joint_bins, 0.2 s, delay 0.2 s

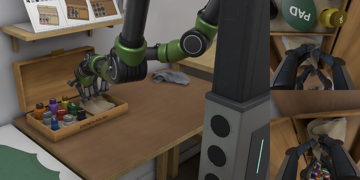R joints -23 17 61 -24 -26 -143, 644 0 895, 24 14 -96, -97 -6 -25, 0, tips 0 -5 142, 12 6 145, -12 7 145. L joints -16 12 69 -23 -29 -143, 635 78 895, 25 -10 -96, 97 7 24, 0, tips 0 5 141, 12 -8 145, -12 -10 145. Torso joints 802. Base. Camera -586 820 1527, 70 -60 -39, -65 -76 1

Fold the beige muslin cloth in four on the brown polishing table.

126 119 148 117 129 135 0 128 128 128 128 128 128 128 128 128 126 120 147 116 129 135 1 128 128 128 128 128 128 128 128 128 128 128 128 128
